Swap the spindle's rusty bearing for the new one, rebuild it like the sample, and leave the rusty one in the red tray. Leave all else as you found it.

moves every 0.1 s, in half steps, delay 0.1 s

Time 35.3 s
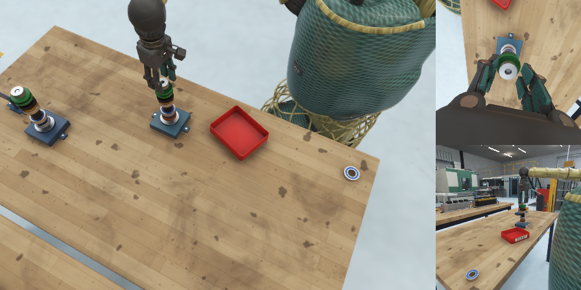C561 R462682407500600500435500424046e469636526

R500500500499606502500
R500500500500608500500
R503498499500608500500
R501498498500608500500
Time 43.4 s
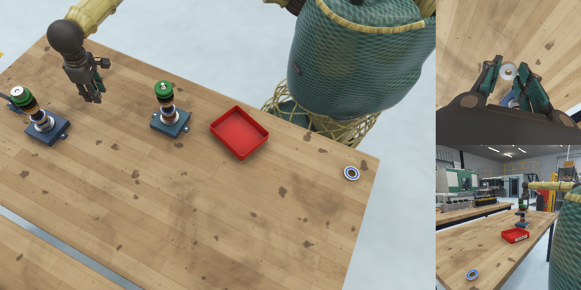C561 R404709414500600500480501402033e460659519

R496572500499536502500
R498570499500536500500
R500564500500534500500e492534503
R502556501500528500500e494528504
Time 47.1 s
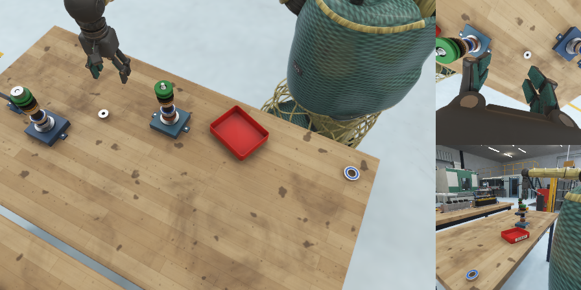C561 R427679411499600500403499523074e470634522

R561484494499538497500
R563486490498536499500
R562490492500536500500
R562494492501536498500
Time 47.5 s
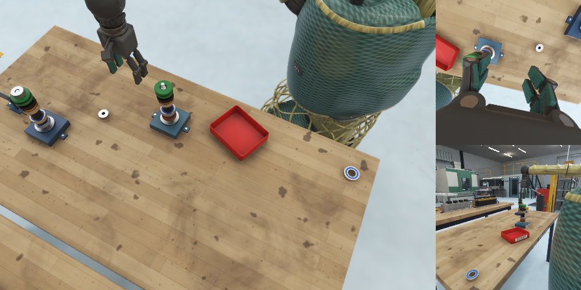C561 R441675409500600500413500550074e473629525

R562496492501536498500
R562502492500536500500
R560516492500528500500
R553534493501518498500
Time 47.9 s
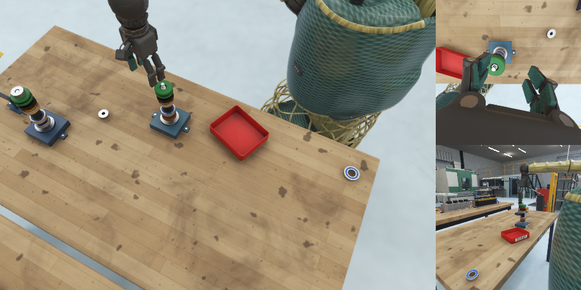C561 R454675408499600500430499572074e477622525

R533556495499508497500
R514570497
R504560502
R500540500500500500500
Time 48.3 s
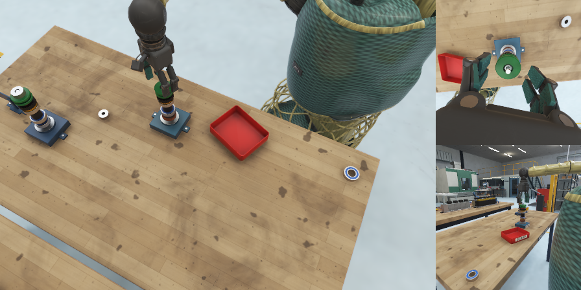C561 R462686407500600500437500577074e477623526

R500516500
hold
hold
R500500500500500500460
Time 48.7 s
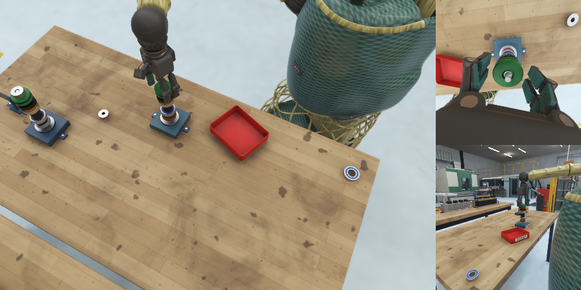C561 R462691407500600500437500577074e476625526

R503500499500500500460
R503500499500500500460
R500498500500500500460
R500498500500500500490
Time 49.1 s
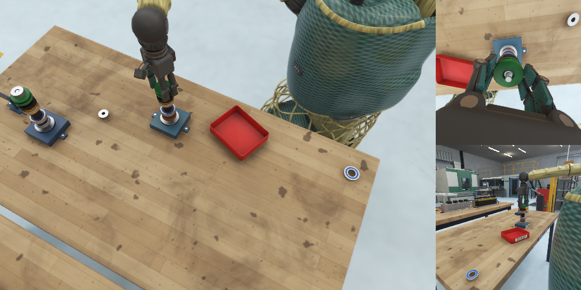C561 R462691407500600500437500577053e476625526

R500498500500500500490
R500498500500500500490
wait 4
R500486500
R500470500
R500450500
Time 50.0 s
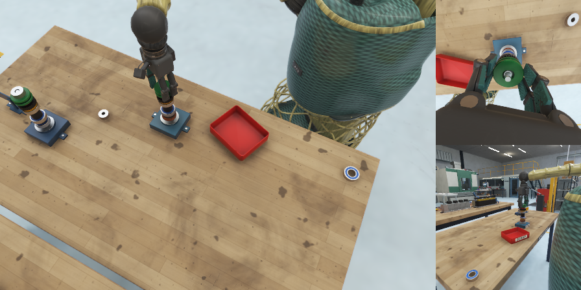C561 R462690407500600500437500577053e476625526

R497438501
R484438506e509488504
R467448516e502496510
R436468531e496508520
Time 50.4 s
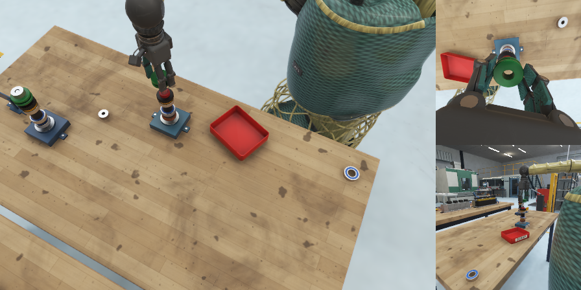C561 R461678408500600500437500577053e478621526

R413488545
R403508552
R403518552
R407532549
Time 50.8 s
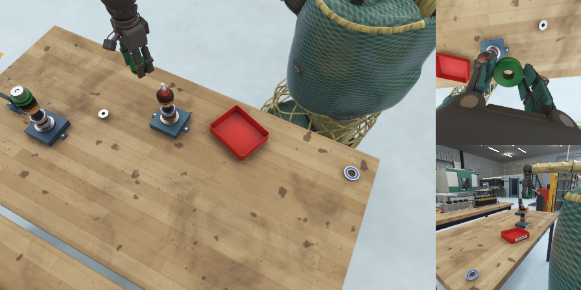C561 R443675416501600500437501577053e476625531

R410544546
R418562543
R429576539
R441588531
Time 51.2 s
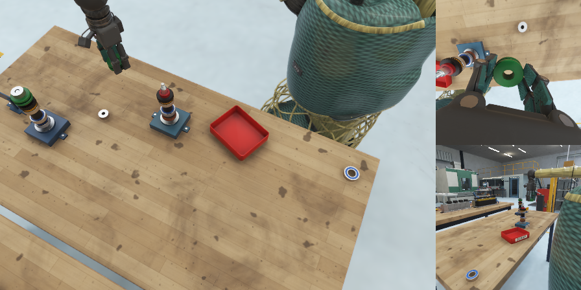C561 R424684427501600500437501577053e472633536

R455596524
R469604517
R477606512
R486610507e480552506
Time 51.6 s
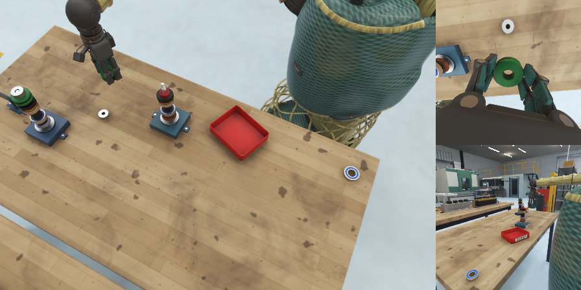C561 R413705432501600500437500577053e468642539

R494606504
R499590502
R503568499
R503546499
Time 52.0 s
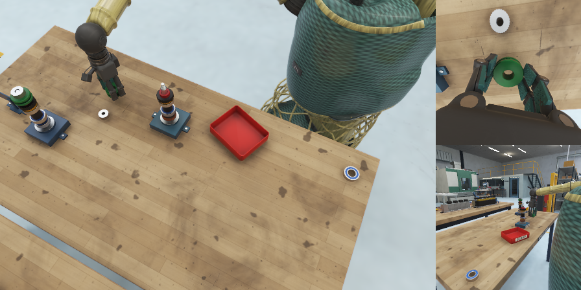C561 R411728434501600500437500577053e464652539

R500528500
R500512500
hold
hold
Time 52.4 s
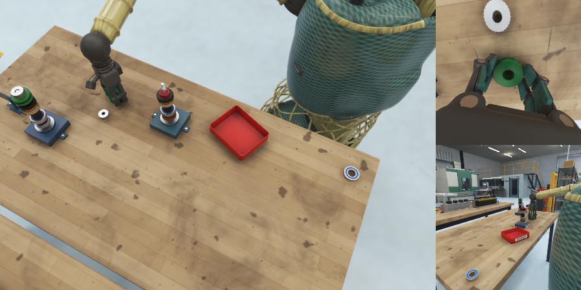C561 R411735434500600500437500577053e463655539

R501504498500500500517
hold
hold
hold
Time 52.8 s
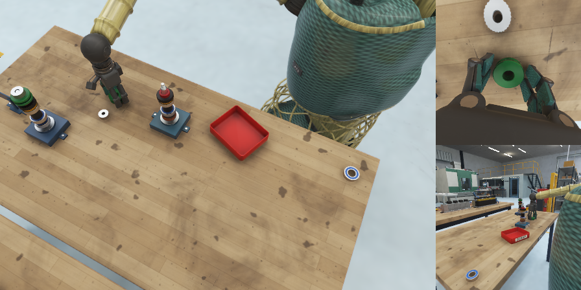C561 R411736433501600500437500577071e463655539

R502490501
R500478500
R500454500
R501428498
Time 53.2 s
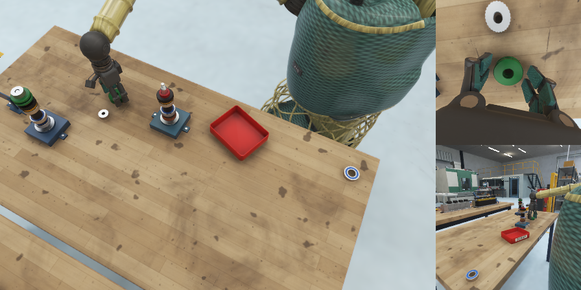C561 R411733434500600500437500577070e463655539

R503408497
R506396496
R514392493
R523392488
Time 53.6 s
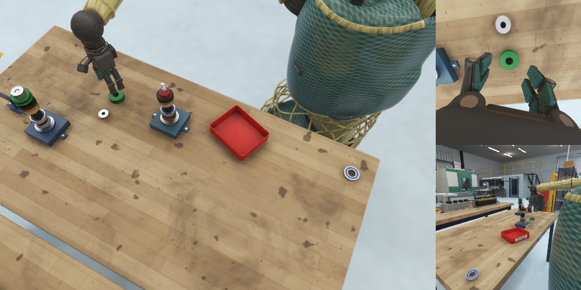C561 R412712433500600500437500577070e466647540

R531396483
R543402477e518458488
R555412469500500500503e517460486
R567422462e519460482
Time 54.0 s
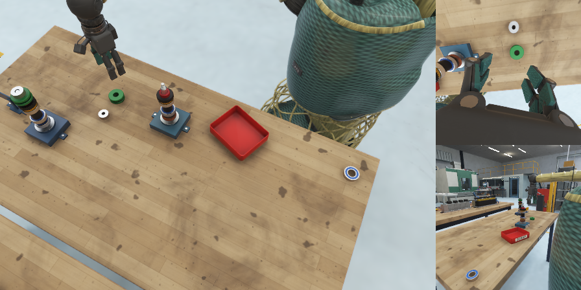C561 R420690429500600500437500577070e470637538

R578436457
R587450455
R591464452
R594476449
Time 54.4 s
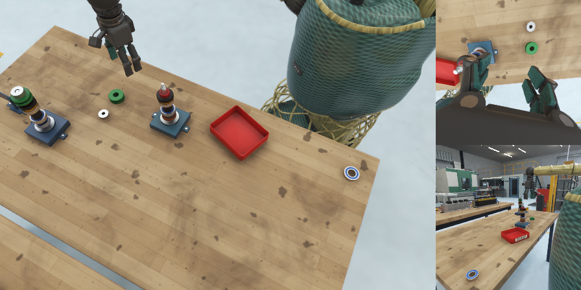C561 R437677420500600500437500577073e475628534

R594488449
R591500450
R574522460
R548550475
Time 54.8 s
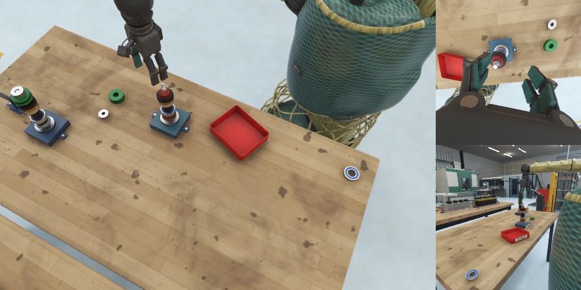C561 R457676409499600500437500577073e478621528

R523574488
R508588497e477534499
R503578499e478534501
R500554500
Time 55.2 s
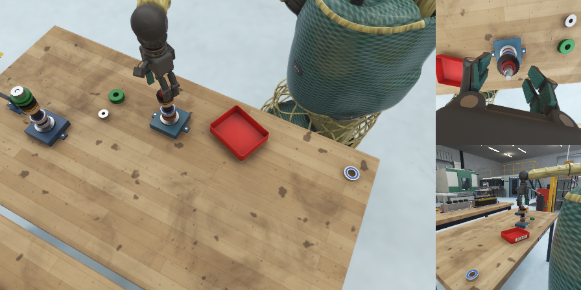C561 R462692407500600500437500577073e476625525

R500528500
hold
hold
R500498500500500500460
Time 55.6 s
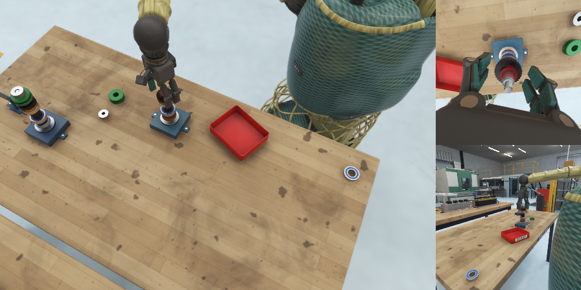C561 R462697407500600500437500577073e474628525

R500498500500500500460
R500500500500500500460
R500500500500500500490
R500500500500500500490
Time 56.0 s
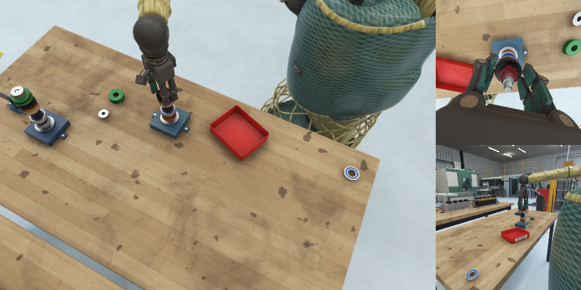C561 R462697407500600500437500577052e474628526

R500500500500500500490
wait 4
R501488498
R501472498
R502444501
R500424500
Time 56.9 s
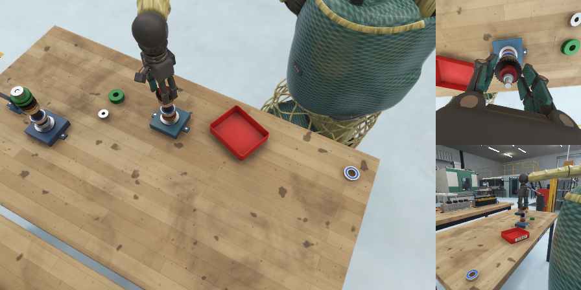C561 R462693407500600500437500577052e474627525

R502418496
R507424488
R520444463
R535468439
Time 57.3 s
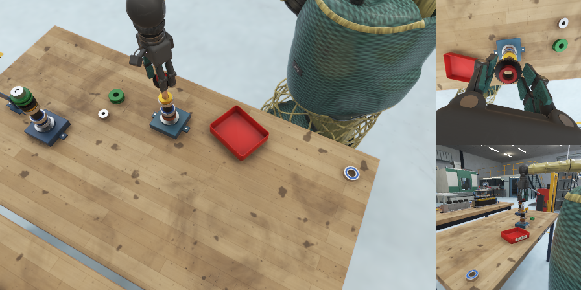C561 R463677405500600500437500577052e478621525

R547494422
R552514416
R549538419e501510424
R543558427
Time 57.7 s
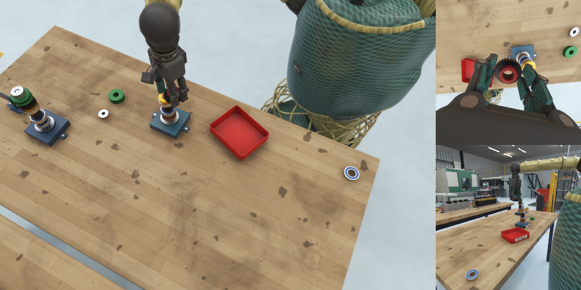C561 R473677388500600501437500577052e481617510

R534576443
R528586456
R522594466
R515600476
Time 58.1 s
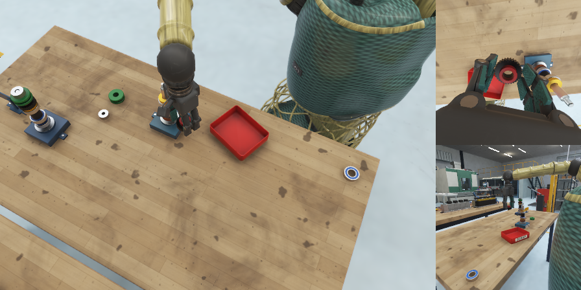C561 R480694376500600500437500577052e480622496

R511604485
R508602492
R504602495
R503598497
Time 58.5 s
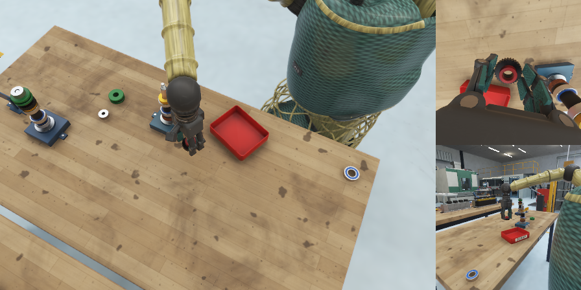C561 R482717373500600500437500577052e476630490

R500580500
R501558503
R501538503
R500524500
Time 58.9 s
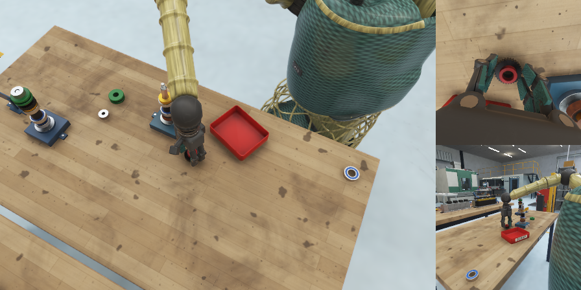C561 R482733373500600500437500577052e473638486

R501510498
hold
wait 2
R500502500
R500500500500500500516
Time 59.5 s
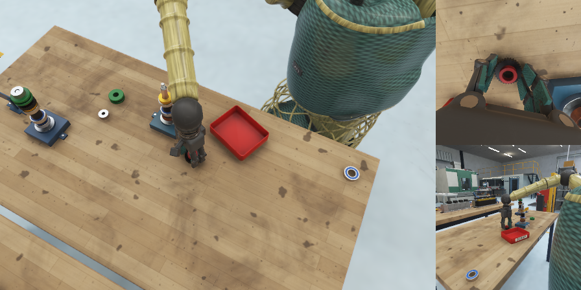C561 R482735372500600500437500577052e473639486

hold
hold
hold
R500498500
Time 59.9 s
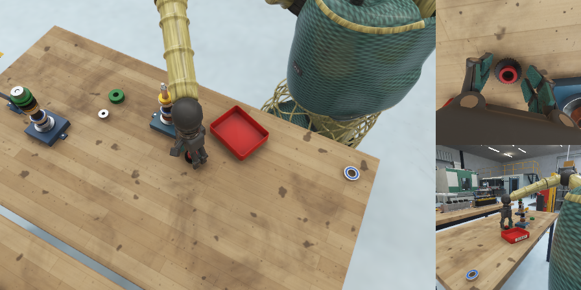C561 R482735372500600500437500577068e473639486

R500486500
R500468500
R500438500
R500414500
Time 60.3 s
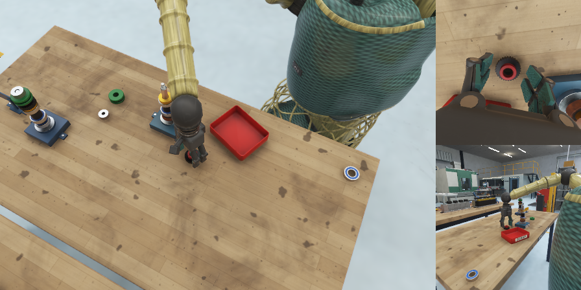C561 R482730372500600500437500577068e473637486

R498396504
R497390507
R493388512
R488390517
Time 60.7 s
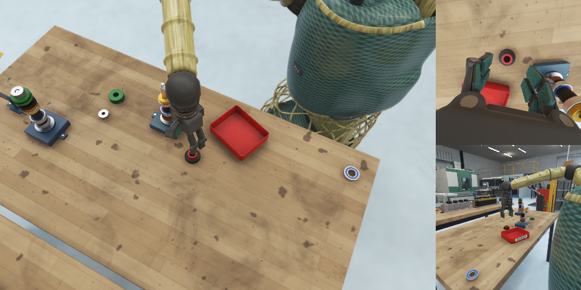C561 R481707374500600500437500577068e477629491

R483394530
R475400542
R467410555e504478556
R457426568
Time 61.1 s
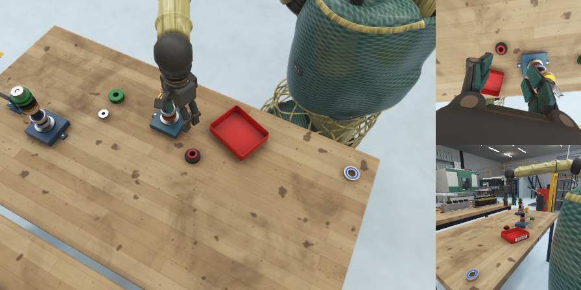C561 R477685381500600500437500577068e481620499

R450448581
R448472589
R451500583
R460528567
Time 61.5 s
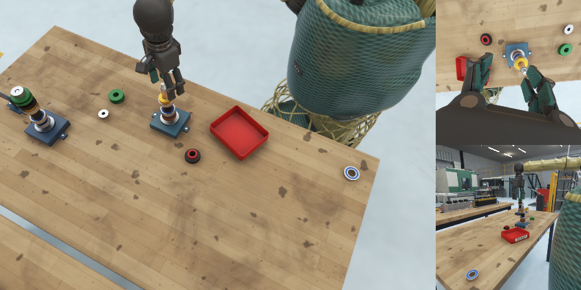C561 R466675399500600499437501577068e480619516

R476562540
R490588518
R498598504
R500592500e477538497
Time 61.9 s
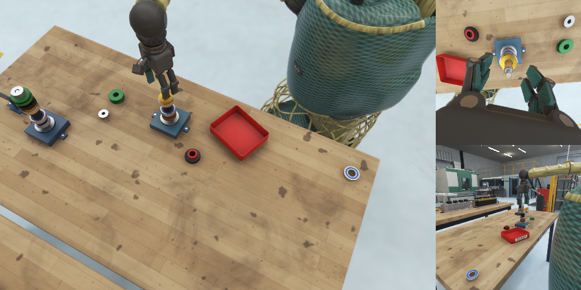C561 R462690407500600500437500577068e476624526

R500568500
R500542500
R503518499
hold
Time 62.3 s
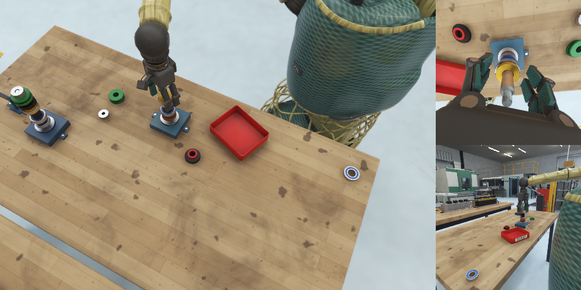C561 R462703407500600500437500577068e473630525

R500500500
R500498500500500500460
R500498500500500500460
R500500500500500500460
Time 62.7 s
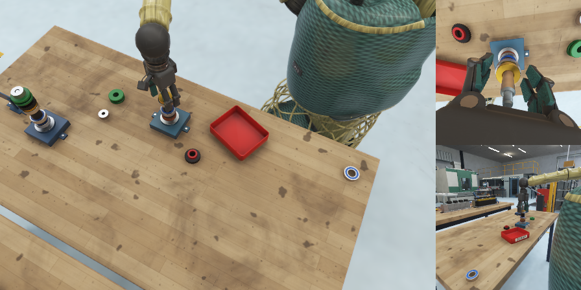C561 R462703407500600500437500577058e473630525

R500500500500500500460
R500500500500500500490
R500492500500500500490
R500486500500500500490
R500478500
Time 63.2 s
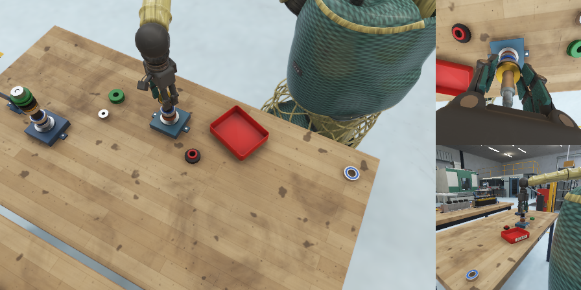C561 R462703407500600500437500577047e473630525

R501472498
R501472498
hold
hold
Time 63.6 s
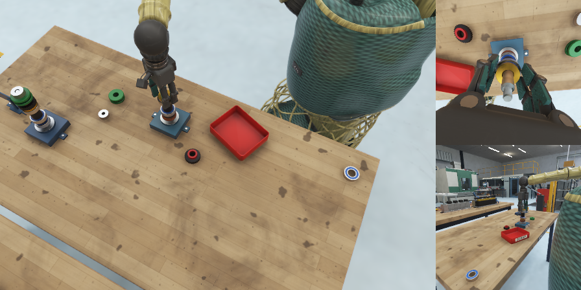C561 R462700406500600500437500577047e473629525

hold
R500482500
R500468500
R500444500
R501424498
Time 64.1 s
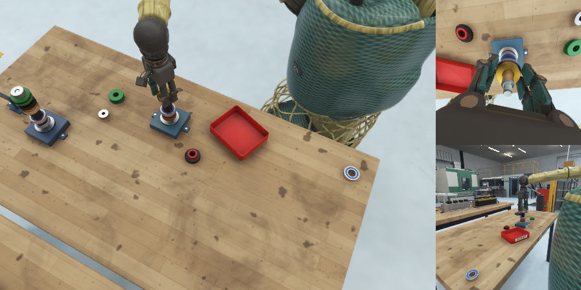C561 R462698407500600500437500577047e474628525

R501416498
R495408498
R475422498
R451454496
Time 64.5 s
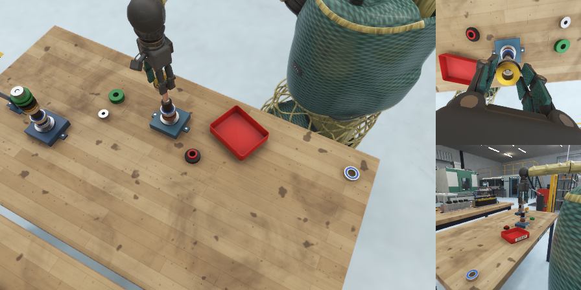C561 R461680406500600500437500577047e478622526

R420486493
R401506492
R401528492
R409552493
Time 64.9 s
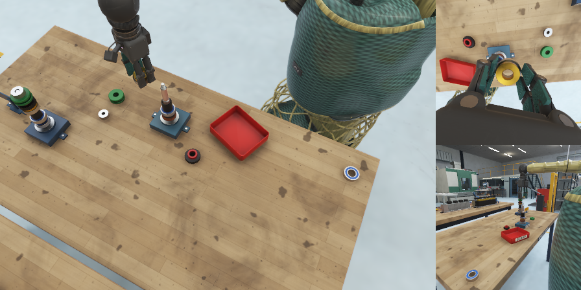C561 R445675405501600500437501577047e476623521

R424574493
R439586495e471552487
R455598498
R468604499
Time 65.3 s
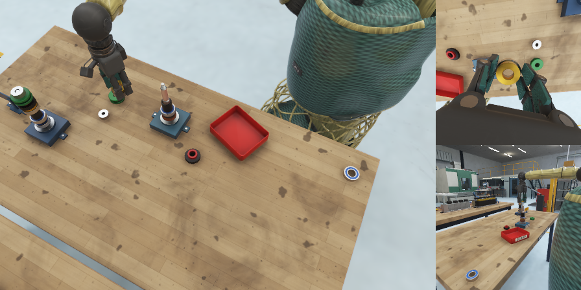C561 R428689404501600500437500577047e471633516

R478608499
R487606499
R494606499
R498602499
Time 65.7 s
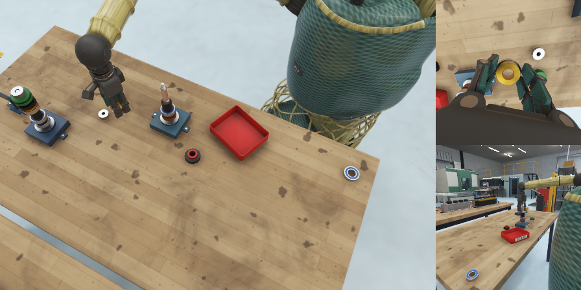C561 R423712404500600500437500577047e466643515

R498584499
R500564500
R502542501
R503524499
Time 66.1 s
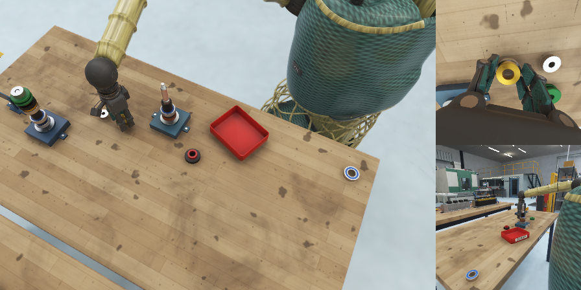C561 R422732404500600500437500577047e463652514

R503510499
hold
hold
R500502500
R500500500500500500517
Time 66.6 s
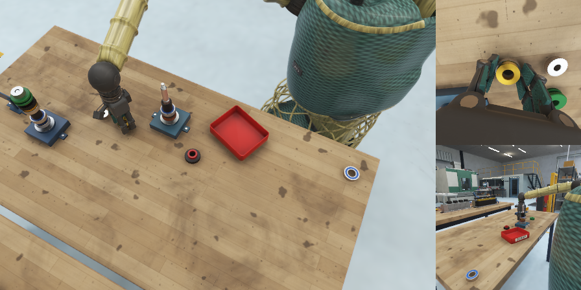C561 R422734404500600500437500577047e462653514

hold
hold
hold
hold
